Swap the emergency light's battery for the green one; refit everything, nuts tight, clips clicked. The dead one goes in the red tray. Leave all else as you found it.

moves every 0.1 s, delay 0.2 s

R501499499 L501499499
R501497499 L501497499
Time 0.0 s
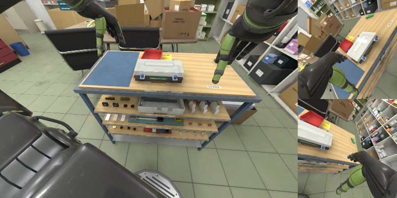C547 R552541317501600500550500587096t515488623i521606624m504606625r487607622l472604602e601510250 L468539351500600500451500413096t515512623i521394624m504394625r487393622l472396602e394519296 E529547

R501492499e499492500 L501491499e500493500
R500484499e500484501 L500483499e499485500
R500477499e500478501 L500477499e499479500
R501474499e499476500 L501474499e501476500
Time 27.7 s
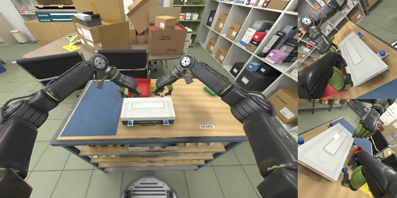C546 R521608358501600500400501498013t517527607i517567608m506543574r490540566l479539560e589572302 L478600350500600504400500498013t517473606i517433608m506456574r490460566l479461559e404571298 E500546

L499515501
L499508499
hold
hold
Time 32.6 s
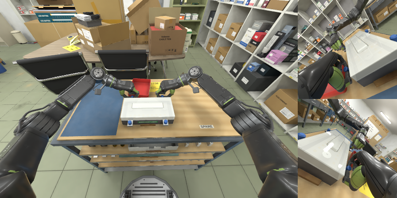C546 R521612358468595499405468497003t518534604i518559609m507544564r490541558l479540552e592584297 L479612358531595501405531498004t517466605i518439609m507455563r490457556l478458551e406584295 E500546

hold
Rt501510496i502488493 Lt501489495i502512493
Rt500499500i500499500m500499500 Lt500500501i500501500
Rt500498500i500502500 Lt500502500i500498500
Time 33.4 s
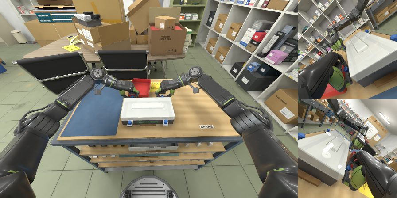C546 R520612358467594499406467497006t518532604i518562609m507544563r490541557l478541551e592584297 L479612358532595501405532498007t517468605i518437609m507455563r490457556l478458551e406584295 E500546

Rt499494503m500500506r500500504l500500504 Lt500506502i499500500m500500506r500501506l501502505
R501499499500500496500t499495503i500499500m500500505r500500503l500500502 L500499499499500503500t500505502i500501500m500500505l501501504
R501493499500500490500m500500504r500500502l501500502 L500493499499500509500i500501500r500501505
R500487499501501486500t501502500r500500502 L501486499500500514500t500499501m500500502r500500502
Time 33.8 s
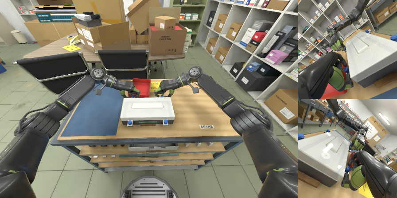C546 R520612358467594499406467497016t517525605i518568608m507544570r490540562l478539556e592584297 L479611358533595501405533498015t517474605i517432608m507457570r490459561l478460555e406584295 E500546

R499484498501501485500t501505499r500500502l500500502 L501484498500500516500t500496500r500500502l500500501
R500482498500500488500r500500502e496477510 L501482498500500513500r500500501e505477511
R500479498500501493500l500500501 L501479498500499507500
R501481498500505495500r500501501 L500481498499495505500
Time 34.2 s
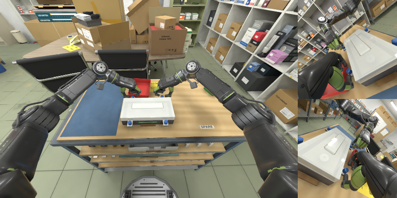C546 R520608357484599500401484498016t517524607i517567608m507544574r490540565l479539558e591577299 L479608357515599500401515498016t517476607i517433608m507457574r490460565l479461559e407577298 E500546

R501488497500510493500 L499488497499490507500
R501494497500510493500 L499495497500490507500
R500497497500506495500 L500497498500493504500
R500499498500503498500
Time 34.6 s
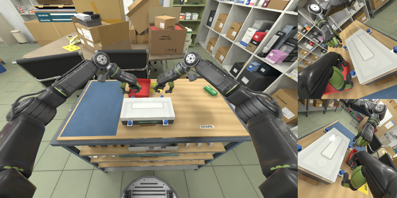C546 R521601357495600500400495506014t517527607i517567608m507544574r490540566l479539559e592570301 L478601357504600500401504490014t517474607i517433608m507457574r490460566l478461559e407570300 E500546

hold
hold
hold
hold
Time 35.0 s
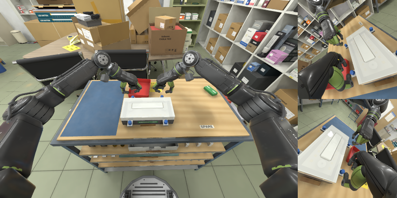C546 R521601357500600500401500512014t517527607i517567608m507544574r490540566l479539559e593569301 L478600357501600500401501484014t517474607i517433608m507457574r490460566l478461559e406569300 E500546

Lt501502504i500496506m499500505
L500499498500500501500t501512513i500484515m499495523
Lt500526517i502471516m498472544
L500499499t500533511i503471509m499448543
Lt499525504i506480502m500445527
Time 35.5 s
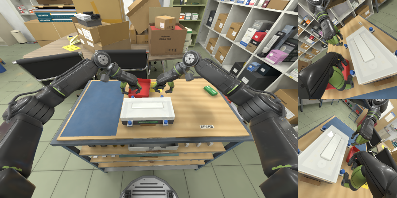C546 R521601357500600500401500512014t517527607i517567608m507544574r490540566l479539559e593569301 L478600356500600500401500484027t518481616i517422620m507455589r490460566l478461559e406569300 E500546

Lt498513500i505490499m503465507
Lt498505499m502483500
hold
hold
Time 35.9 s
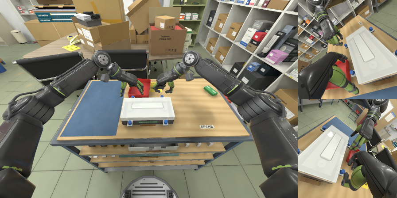C546 R521601357500600500401500512014t517527607i517567608m507544574r490540566l479539559e593569301 L478600356500600500401500484096t516511623i523394624m506398626r490460566l478461559e406569300 E500546

hold
Rt500498504i500504506m499500504
Rt501488514i500515515m499505523
Rt500474517i501529516m498525542
Rt500467511i503532508m498548543
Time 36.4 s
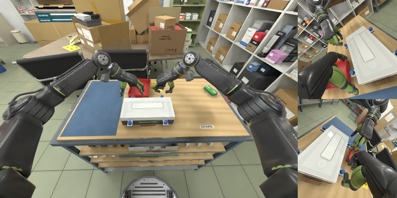C546 R521601357500600500401500512015t517526607i517568610m506544575r490540566l479539559e593569301 L478600356500600500401500484096t516512623i523394624m506394625r490460566l478461559e406569300 E500546

Rt499475503i506519502m499555527
Rt498487499i506509499m503537508
Rt498494499m502519501
hold
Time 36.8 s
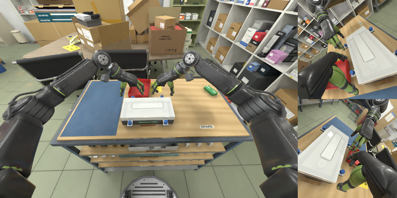C546 R521601357500600500401500512086t517494624i520603625m504587625r490540566l479539559e593569301 L478600356500600500401500484096t516512623i523394624m506394625r490460566l478461559e406569300 E500546

hold
hold
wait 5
R500500499t500511502i500494501m501494500 L500500499t499490501i500505501m500506500
R500502499t500517502i500488501m501488500 L500502499t499484501i500512501m500512500
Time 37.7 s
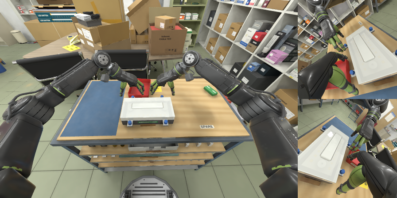C546 R521601357500600500401500512096t515488623i524605624m506606626r490540566l479539559e593569301 L478600356500600500401500484096t516512623i523394624m506394625r490460566l478461559e406569300 E500546

R500502499i500489500 L500502499t500485501i500514501m500512500
Rt500511500i500493499m500489500 Lt500488500i500512500m500512500
Rt500510499i500492499m500489499 Lt500488500i500511500m500512500
Rt500512500i500489500m500488500 Lt500487500i500511500m500512500
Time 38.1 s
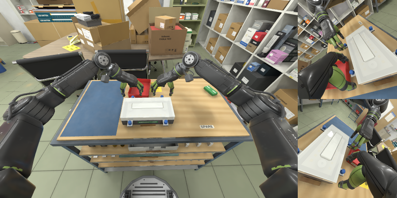C546 R521602357500600500401500512075t515504625i524592626m507595626r490540566l479539559e593570301 L478601357500600500401500484075t515496625i523407626m506406625r490460566l478461559e406570300 E500546

Rt500512500i500489500m500488500 Lt500487500i501511500m500512500
Rt500511500i500488500m500488500 Lt500490500i501511500m500512500
Rt500509500i500488500m500488500 Lt500493500i500511500m500512500
Rt500502499i500498499m500498499 Lt501493498i499505499m500504499r500500499
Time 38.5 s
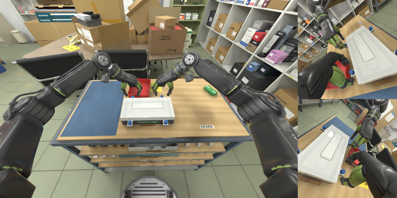C546 R521602357500600500401500512048t515517625i524581626m507580625r490540566l479539559e593570301 L478601357500600500401500484045t515481625i524421626m506421625r490460566l478461559e406570300 E500546

Rt501516496i499492498m499492497r500500498l500501499 Lt500498500i500504500m500504500r500501500
Rt500504499i500496499m500497499r499500500l501500500 Lt501490498i500506499m500505499r500500499
Rt501517496i499488499m500489498r500500498l500500499 Lt502477493i499514497m499513496r500500497l501500498
Rt499494502i501500501m500500502r500500501l500500501 Lt500495499i500503499m500503499r500499500l501500500
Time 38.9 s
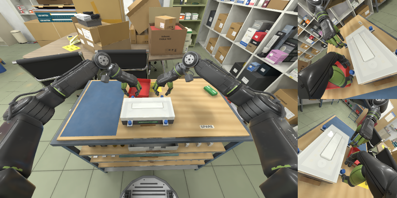C546 R521602357500600500401500512026t516529623i523571624m506570624r490540565l478539559e593570301 L478601356500600500401500484030t515475624i524429625m506429625r490460566l478461559e406570300 E500546

Rt500506499i500498500m500497500r500500499l500500499 Lt499510502i500495501m500496501r500500501l500500501
Rt499490503i501504501m500504502r500500501l500500501 Lm501493503r500500502
hold
hold
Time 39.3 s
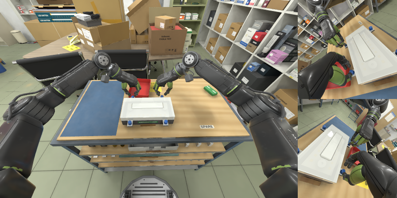C546 R521602357500600500401500512019t516533623i523567625m506566624r490540565l478539559e593570301 L478601357500600500401500484022t515470623i523433625m506433624r490460565l479461559e406570300 E500546

hold
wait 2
R500504499 L500504499
R500510499 L500509499
R501512499 L500512499
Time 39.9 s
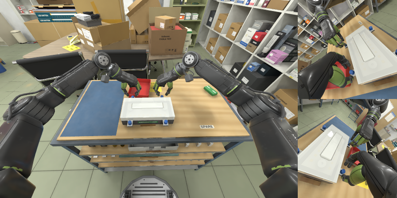C546 R521602357500600500401500512029t515525625i524569625m506569625r490540566l478539559e593570301 L478601357500600500401500484030t515476624i523431625m507431625r490460566l478461560e406570300 E500546

R501511499 L500510499
R501506499500500499500 L500506499
hold
hold
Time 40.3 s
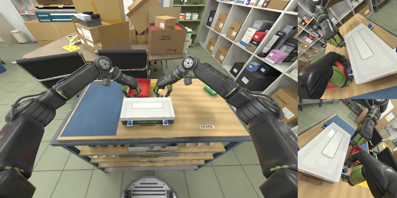C546 R522607357500600500401500512029t515525625i524569625m506569625r490540566l478539559e593572300 L478606357500600500401500484030t515476624i523431625m507431625r490460566l478461560e406572299 E500546

Rt500508500i500496500m500495500 Lt500495500i500504500m500505500
hold
Ri500495500m500495500 Li500504500m500505500
Rt500506499i500495500m500495500 Lt500496500i500504500m500505500
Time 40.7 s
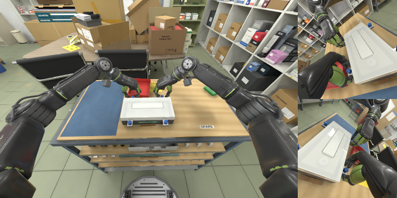C546 R522607357500600500401500512023t515528625i524567625m506567626r490540566l478539559e593572300 L478607357500600500401500484026t515474624i523432625m507433625r490460566l478461560e406572299 E500546

Rt500506500i500495500m500495500 Li500504500m500505500
Rt500505500i500495500m500494500 Lt500497500i500505500m500505500
Rt500499500i500495500m500499500 Lt500497500i500505500m500506500
Rt500499499i500497500m500500499 Lt500496500i500505500m500500499
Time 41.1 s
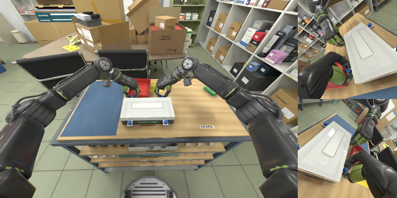C546 R522607357500600500401500512011t515534625i524561625m506561626r490540566l478539559e593572300 L478607357500600500401500484016t515469624i523437625m507439626r490460566l478461560e406572299 E500546

Rt500509497i499498499m500496498 Lt500496500i500505500
Rt501515496i499498499m500494498r500500497l501500498 Lt500499500i500501500m499504499
Lt501494498i499502498m499507498r500500499l501500498
Rt501511497i499496499m499494498r500500497l501501497 L500499499i499503498r500500497
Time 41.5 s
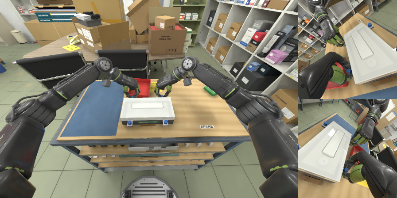C546 R522607357500600500401500512010t515535625i524559626m507561626r490540566l478539559e593572300 L478607357500600500401500484012t515467625i524441626m507439625r490460566l478461560e406572299 E500546

Ri499495498m499493497r500500497l501501497 L500498499t501493498m500506498l501500497
R499495499r500500497 L500495499t500492497i500504499r500500497
R499491499r500500497l500500498 L500491499r500500497l501500497
R500491499r500500497l500500498 L500492498r500500497
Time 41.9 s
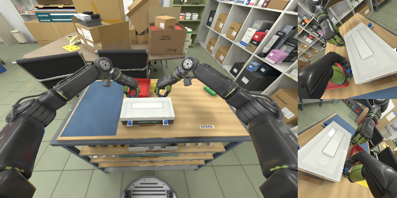C546 R522607357500600500401500512009t515536625i524559625m506560626r490540562l479540556e593572300 L478606357500600500401500484010t516467624i523441625m506442626r490460563l479461557e406572299 E500546

R500495499 L500495498t500493498i499504499r500500497l500500498
Ri499496499m500494498r500501497l500501498 Lr500500497l500500498
hold
Lr500499498l500499498
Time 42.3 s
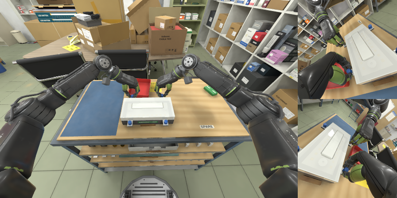C546 R522605357500600500401500512009t515536625i524559625m506560626r490540559l479540553e593571301 L478604356500600500401500484010t516467624i524442625m506442626r490460560l479461554e406571300 E500546

Rr499501499l500501499
R501497499 L499497499
R507490500 L493490499i499503499r499499499l500499499
R515482501t500510497r500502499l500500499 L485482500
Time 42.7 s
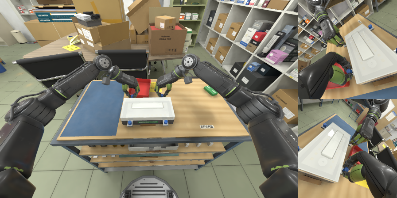C546 R522605357500600500401500512009t515536625i524560625m506560626r490541557l478541552e592571301 L478604356500600500401500484010t516467624i524442625m506442626r491459558l479460552e406571300 E500546

R531483500 L470483499
R544489497 L457490495t499492498r500499499l500499499e477495485
R546497485 L456497483e469498476
R540502471 L461502469e465501469
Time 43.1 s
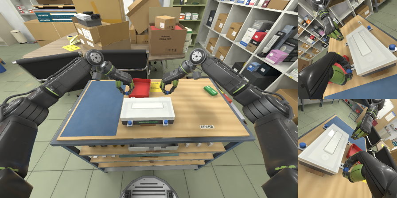C546 R531599357500600500401500512009t515536625i524560625m506560626r490543556l478542551e596569299 L468598357500600500401500484010t516467624i523442625m506442626r490459557l478459551e403569298 E500546

R534506461e538503466 L468506460e465503464
R530509457t500512496i499495498m500493497e536502463 L473509456t500491498i499504499r500499500e468503462
R526515460t500513496i499494498e531503463 L478515459t500489497m500506498e472502462
R522521467t500514496i499493498m500492497e524505466 L481522466t500488496i499505498m500506497
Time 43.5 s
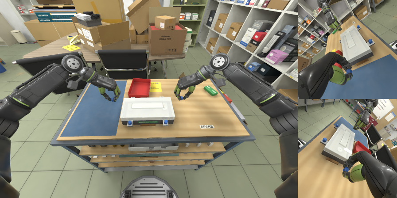C546 R548601344500600500401500512009t515536625i524560625m506560626r490543556l478542551e611569287 L452600343500600501401500484010t515467624i523442625m506442626r490458556l478458551e388569285 E500546

R514529480t500512496i499495498m500493497e514507477 L488529479t500490497
R505532492t500510497i499496499m500494497 L496532492t500493498i500504499m500505498
R501528498 L500527499i500503499
R500517500 L500517500
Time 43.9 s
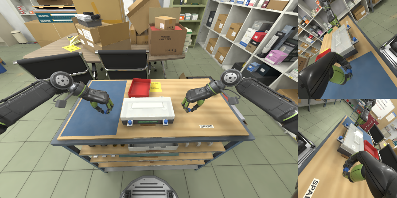C546 R556611333500600500401500512008t515536625i524559625m506560626r490543556l478542551e622571274 L445610332500600500401500484009t515466624i523442625m507442626r490457556l478458551e378570272 E500546

R500508499 L500508499m499505498
hold
R500500499
L500499499
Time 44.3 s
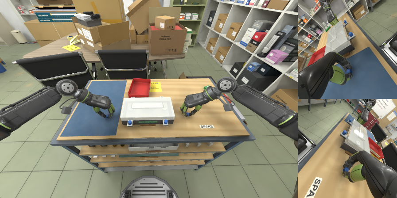C546 R556618333500600499401500512009t515536625i524559625m506560626r490543556l478542551e622574272 L446617332500600500401500484010t515466624i524442625m507442626r490457556l478458551e378573270 E500546

hold
hold
Rt500505499i499498499m500497499 Lt500496499i499502499m500502499
Rt499500500i500499500m500499500 L500499499t500501500i500501500m500500501
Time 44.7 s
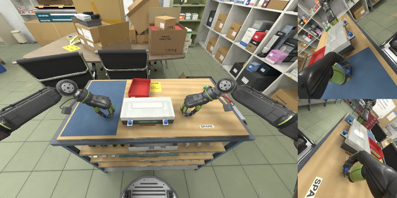C546 R556618333500600500401500512009t515536625i524559625m506560626r490543556l478542551e622574272 L446617332500600500401500484010t515466624i524442625m506442626r490457556l478458551e378573270 E500546

Rt500498500i500502500m500502500 Lt500502500i500498500m500498500
Rt500496500i500505500m500504500 Lt500504500i500496500m500496500
R500499499t500489499i500511500m500510499r500499502l500499501 Lt500508500i500490500m500489499r500501502l500501501
Rt500491499i500509500r500496504l501498505 Lt500507500m500491499r500502504l501503503
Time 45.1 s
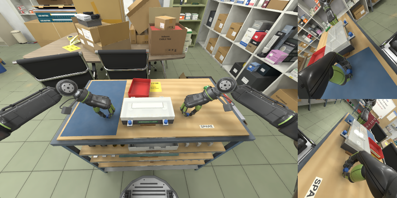C546 R556618333500600500401500512012t515534625i524561626m506562626r490543556l478542551e622574272 L446617332500600500401500484013t515469624i524441625m506440626r490457556l478458551e378573270 E500546

Ri500504500m500504500r500499505l500499504 Lt500504500r500501503l500501504
Rt500499500m500499500r500499503l501498504 Lm500499500r500501506l500501503
R500493499r500501504l501499504 L500493499l500501505
R500482499i500499500l501499504 L500482499r500501505
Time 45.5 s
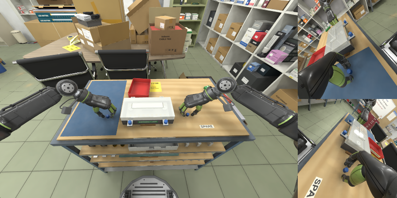C546 R556618333500600500401500512030t514525624i524570625m506570625r490541560l478540555e622574272 L446617332500600500401500484029t515475624i524432625m506431625r490459560l478460554e378573270 E500546

R497469499r500501503l500501503 L502469499r500500502l501500504
R494459498r500500502l500500502 L506459499r500500502l501500502
R484459493500497500500t500499500i500501500m500501500 L517459494500503499500i500499500m500499500
R471469485500493500500r500499501 L530469486500507499500
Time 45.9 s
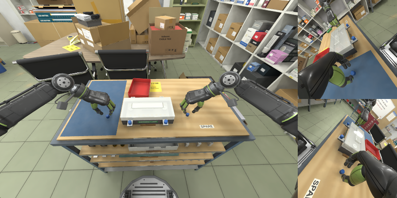C546 R555609333500600500401500512028t515525624i524568625m506568625r490542564l478539559e622572273 L446608332500600500401500484029t515475624i524431625m506431626r490460565l479461559e378571271 E500546

R460481478500490500500r500499501e488496518 L540482479500510500500
R456492474500489500500e486498519 L545492476500511500500
R455499472500488500500e483504520 L546498474500512500500e517502522
R456501472500488501500 L545500474500512500500
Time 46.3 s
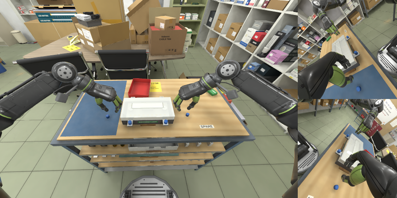C546 R541598326500600500400500501030t514524624i524569625m506569625r490541565l478539560e618569279 L460597325500600500400500495030t515475624i524431625m506430626r490460566l479461560e382569277 E500546

R464503477500490501500 L536503479500510500500
R478509486 L522509487500506500500
R490511493500498500500 L511510493
R496507497 L504506497
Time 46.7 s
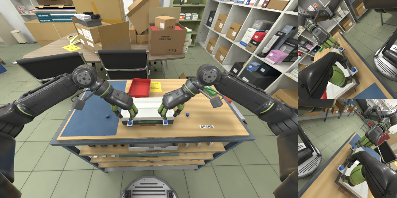C546 R524599316500600500401500485030t514524625i524569625m506569625r490540566l478539560e611571287 L477599316500600500401500511030t515475624i524430625m506430626r490460566l479461560e390570287 E500546

L501502498500500499500
hold
R500499499
hold
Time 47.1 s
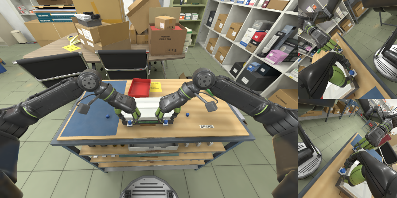C546 R523602315500600500401500484030t514524624i524569625m506569625r490540566l478539560e609573288 L479601315500600500401500512030t515475624i524430625m506430626r490460566l479461560e391572288 E500546

hold
R500504499 L500505500
R500510499 L500510500
R500512499 L500512499
R500510499500499500500 L499511499500500501500
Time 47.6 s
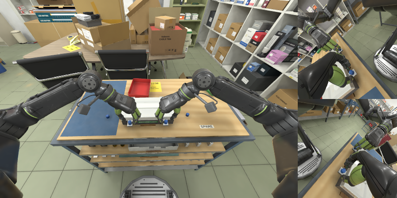C546 R522604315500600500401500484030t514524625i524569625m506569625r490540566l478539560e609573288 L479603315500600500401501512030t515475624i524430625m506430626r490460566l479461560e391573287 E500546

R500506499
R499501499500500500500 L500501499
hold
Rt501506500i500495500m500495500 Lt500495500i500505500m500506500
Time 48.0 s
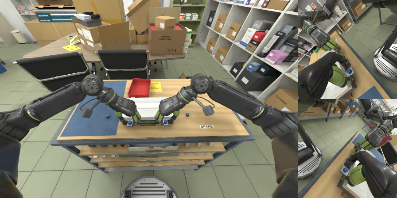C546 R522607315500600500401500483030t514524625i524569625m506569625r490540566l478539560e609576287 L478607315500600500401500512030t515475624i524430625m506430626r490460566l479461560e391575287 E500546

hold
Ri500495500m500495500 Li500505500m500506500
Rt500505500i500494500m500495500 Lt500496500i500505500m500506500
Rt500504500i500495500m500495500 Li500505500m500506500
Rt500504500i500494500m500495500 Lt500496500i500505500m500506500
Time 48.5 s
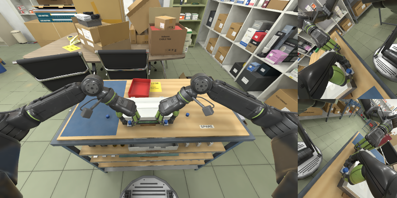C546 R522607315500600500401500483020t515529624i524565625m506565625r490540566l478539560e609576287 L479607315500600500401500512020t515471624i524435625m506436626r490460566l479461560e391575287 E500546

Rt500505500i500494500m500495500 Lt500496500i500505500m500501499
Rt500501500i500498500m500499500 Lt500496500i500505500m500500499
Rt500505498i499498498m500497498l500500499 Lt500501500
Rt501510496i499496498m499495497r500500497l501500498 Lt501496499i499502499m500506499
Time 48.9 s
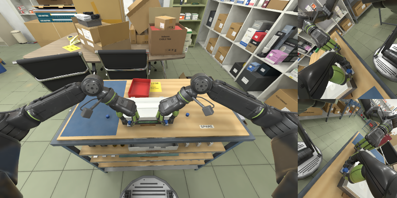C546 R522607315500600500401500483011t515533625i524559626m507560626r490540566l478539560e609576287 L479607315500600500401500512012t515467624i524441626m506440626r490460566l479461560e391575287 E500546

Rt501514495i499494498m499494497l501501497 Lt501491497i498503498m500508498r500500497l500500498
Ri499494498r500500497 Ll501500497
Rt501512497r500500497l501500497 L500498499i499504498r500500497
R500495499t501511497r500500497l500500498 L500495499r500500497l501499497
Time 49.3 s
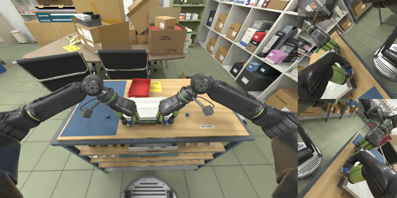C546 R522607315500600500401500483009t516535624i524558625m506559625r490540563l479539558e609576287 L479607315500600500401500512010t515467624i524442625m506441626r490460565l479461559e391575287 E500546

R500491499l500500498 L500491499r500500497
R500492499r500500497l500500498 L500492499r500500497l500500498
R500496499 Li499503499r500500497l500500498
Rr500501497l500501498
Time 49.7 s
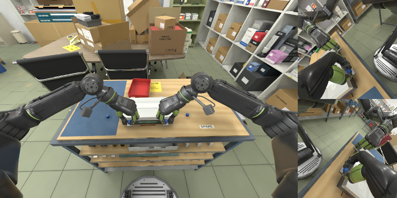C546 R522606315500600500401500483008t515535624i524558625m506559625r490540560l479539555e609575288 L479605315500600500401500512010t515466624i524442625m507441626r490460561l479460555e391574287 E500546

Lr500499497l500499498
L500499499
Rr499501499l500501499
R501497499 L499497499r499499499l500499499
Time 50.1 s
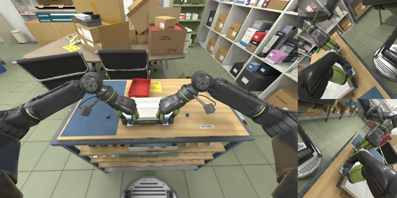C546 R522605315500600500401500483008t515535624i524558625m506559625r490541557l479540552e609575288 L479604315500600500401500512010t515467624i523442625m507442626r491459558l479460553e391574287 E500546

R507490498 L493490498
R516483498r500501499l500501499 L485483498
R531484498 L470484496r500499499l500499499
R544490499 L456490496
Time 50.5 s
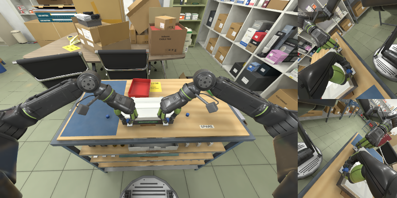C546 R524602315500600500401500483008t515535624i524558625m506559625r490542556l478541552e610574287 L477602315500600500401500512010t515467624i523442625m507442626r490458557l478459552e390573286 E500546

R550499505e526491471 L449499502
R549507512 L451507509t500489497i500504499m499506497r500499500
R543517517 L458517514
R534525517 L465525515
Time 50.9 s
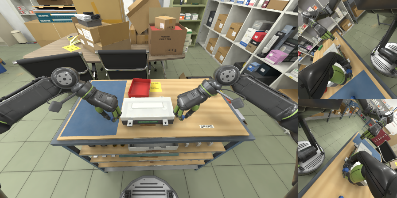C546 R543600317500600500401500484008t515535624i524558625m506559625r490543556l478542551e619570278 L458599316500600500401500512010t515466624i523442625m507442626r490458556l478458551e381569276 E500546

R520532510 L479532509e496504490
R508533503 L492533502e498506493
R502527499 L499527499e500506497
R500517498 L501517499
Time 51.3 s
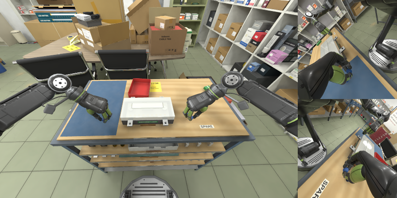C546 R555612322500600499401500483008t515535624i524558625m506559625r490543556l478542551e623572271 L446611320500600499401500512009t515466624i524442625m506442626r490457556l478458551e377570269 E500546

R500508499 L500508499
L500503499
R499500499
hold
